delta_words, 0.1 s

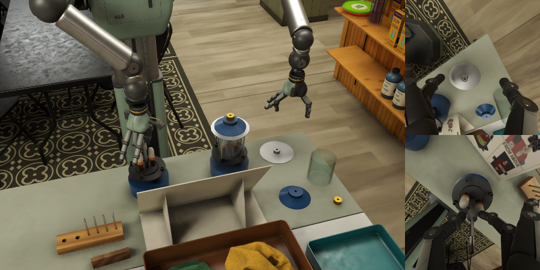R -224 934 1102, 0 100 0, -42 0 -91, 22, tips 0 -21 145, 23 97 134, 0 19 146, -23 103 129. L 342 987 1360, 0 100 -1, 92 -1 -39, 106, tips 0 63 145, 23 -102 129, 0 -61 147, -23 -101 131. Base. Camera 1146, -1 63 78, 100 2 0

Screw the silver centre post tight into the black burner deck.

R right 2 away 1 tipaway 0 close 9t500505500i500506494m500496500r500500500 L right 0 close 1t500500500i500500500m500500500r500497497 B500500500
